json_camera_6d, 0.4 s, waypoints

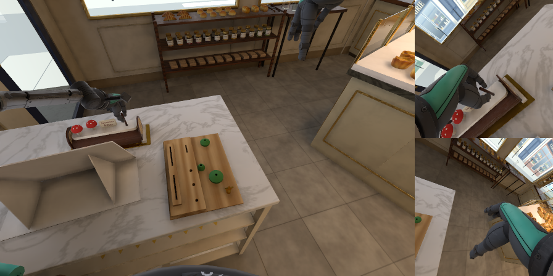R 222 -232 465, 0 67 74, 12 -73 67, 96, tips 15 -12 123, 21 106 124, 4 106 125, -13 107 122, -28 104 102. L -338 -86 756, 0 61 79, 4 79 -61, 6, tips 15 -32 124, 16 -62 125, 7 -43 68, -10 -40 61, -22 -40 55. Base. Camera 627, 0 -68 -74
{"right": {"position": [0.222, -0.232, 0.465], "rotation": [-0.993, -0.087, 0.079, 0.118, -0.733, 0.669], "gripper": 0.096, "thumb": [0.015, -0.012, 0.123], "index": [0.021, 0.106, 0.124], "middle": [0.004, 0.106, 0.125], "ring": [-0.013, 0.107, 0.122], "little": [-0.028, 0.104, 0.102]}, "left": {"position": [-0.338, -0.086, 0.756], "rotation": [0.999, -0.030, 0.027, 0.041, 0.791, -0.611], "gripper": 0.006, "thumb": [0.015, -0.032, 0.124], "index": [0.016, -0.062, 0.125], "middle": [0.007, -0.043, 0.068], "ring": [-0.010, -0.040, 0.061], "little": [-0.022, -0.040, 0.055]}, "base": [0.000, 0.000, 0.000]}

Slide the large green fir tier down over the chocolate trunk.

{"right": {"position": [0.222, -0.231, 0.465], "rotation": [-0.993, -0.087, 0.081, 0.119, -0.732, 0.671], "gripper": 0.096, "thumb": [0.015, -0.012, 0.123], "index": [0.021, 0.106, 0.124], "middle": [0.004, 0.106, 0.125], "ring": [-0.013, 0.107, 0.122], "little": [-0.028, 0.104, 0.102]}, "left": {"position": [-0.333, -0.099, 0.742], "rotation": [0.999, -0.030, 0.027, 0.041, 0.786, -0.617], "gripper": 0.008, "thumb": [0.015, -0.028, 0.124], "index": [0.015, -0.066, 0.125], "middle": [0.006, -0.043, 0.073], "ring": [-0.010, -0.040, 0.065], "little": [-0.022, -0.040, 0.057]}, "base": [0.000, 0.000, 0.000]}
